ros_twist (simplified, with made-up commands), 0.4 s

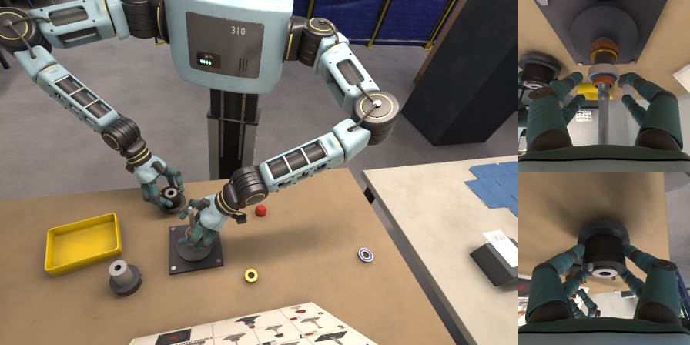R 363 -107 903, 13 50 -86, -97 26 1, 47, tips 20 -31 130, 19 32 131, -19 30 131, -19 -29 131. L 486 -9 941, 17 -62 -77, 96 26 0, 56, tips 19 36 131, 19 -36 131, -19 -36 131, -19 36 131. Base. Camera 814 144 1544, -69 0 -73, -12 99 11

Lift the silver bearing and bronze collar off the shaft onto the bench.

right_twist: {linear: {x: -0.001, y: 0.001, z: -0.011}, angular: {x: 0.00, y: 0.00, z: 0.00}}
right_gripper: {position: 0.032}
right_thumb: {thumb_x: 0.000, thumb_y: 0.000, thumb_z: 0.000}
right_index: {index_x: 0.000, index_y: 0.000, index_z: 0.000}
right_middle: {middle_x: 0.000, middle_y: 0.000, middle_z: 0.000}
right_ring: {ring_x: 0.000, ring_y: 0.000, ring_z: 0.000}
left_twist: {linear: {x: -0.001, y: 0.001, z: 0.000}, angular: {x: 0.00, y: 0.00, z: 0.00}}
left_gripper: {position: 0.056}
left_thumb: {thumb_x: 0.000, thumb_y: 0.000, thumb_z: 0.000}
left_index: {index_x: 0.000, index_y: 0.000, index_z: 0.000}
left_middle: {middle_x: 0.000, middle_y: 0.000, middle_z: 0.000}
left_ring: {ring_x: 0.000, ring_y: 0.000, ring_z: 0.000}
cmd_vel: {linear: {x: 0.000, y: 0.000}, angular: {z: 0.000}}
